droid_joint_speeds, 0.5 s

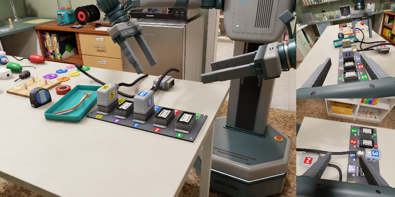R joints 93 47 -88 80 -60 77 -63, 687 -241 142, -1 55 -84, 100 5 2, 88. L joints 70 24 -50 62 -62 68 -62, 784 24 194, 8 -94 -34, -100 -8 0, 90. Torso joints 566. Camera 1422 220 436, -76 -48 -44, -51 86 -4

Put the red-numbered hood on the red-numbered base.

[-0.55, 0.55, 0.16, 0.36, 0.59, -0.31, -0.59, 0.29, 0.00, 0.00, 0.00, -0.01, 0.00, 0.00, 0.00, 0.30, 0.000]
